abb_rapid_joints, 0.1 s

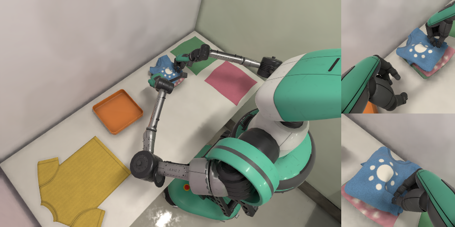R joints 42 43 -48 90 44 -54 31, 576 -193 63, -2 14 -99, 99 14 0, 0, tips 15 44 125, 16 58 126, 7 45 63, -10 43 56, -22 42 51. L joints 57 32 -65 100 41 -62 49, 526 -3 130, -4 -21 -98, -95 31 -3, 18, tips 15 -23 124, 15 -70 125, 6 -43 75, -9 -41 65, -21 -39 59. Torso joints 278. Base. Camera 133 458 992, 26 -39 -88, -71 -69 10
T_ROB_R: MoveAbsJ [42.4,43.5,-47.7,90.5,43.6,-54.0,31.1], vmax, fine, tool0;
T_ROB_R: g_MoveTo 0.0;
T_ROB_R: Set_thumb [15.5,44.5,124.8];
T_ROB_R: Set_index [16.1,57.9,126.0];
T_ROB_R: Set_middle [6.6,45.1,62.6];
T_ROB_R: Set_ring [-10.1,43.3,55.5];
T_ROB_R: Set_little [-22.0,42.1,50.8];
T_ROB_L: MoveAbsJ [57.4,31.9,-65.2,100.4,40.6,-61.8,48.7], vmax, fine, tool0;
T_ROB_L: g_MoveTo 18.2;
T_ROB_L: Set_thumb [14.7,-23.5,124.0];
T_ROB_L: Set_index [15.0,-69.9,125.1];
T_ROB_L: Set_middle [6.3,-43.4,74.6];
T_ROB_L: Set_ring [-9.5,-40.8,65.4];
T_ROB_L: Set_little [-21.1,-39.4,59.2];
Set_torso [277.6];
Set_base [0.0,0.0,0.0];

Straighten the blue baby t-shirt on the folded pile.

T_ROB_R: MoveAbsJ [42.5,43.7,-47.5,91.1,43.8,-54.7,31.3], vmax, fine, tool0;
T_ROB_R: Set_thumb [19.2,76.6,108.8];
T_ROB_R: Set_index [22.0,25.9,109.8];
T_ROB_R: Set_middle [6.6,45.1,62.4];
T_ROB_R: Set_ring [-10.2,43.6,55.3];
T_ROB_R: Set_little [-21.6,42.1,50.8];
T_ROB_L: g_MoveTo 17.9;
T_ROB_L: Set_thumb [14.8,-24.3,124.0];
T_ROB_L: Set_index [14.8,-70.1,125.0];
T_ROB_L: Set_middle [6.2,-43.4,74.2];
T_ROB_L: Set_ring [-9.5,-40.7,65.1];
T_ROB_L: Set_little [-20.8,-39.4,59.3];
Set_base [0.1,0.0,0.0];
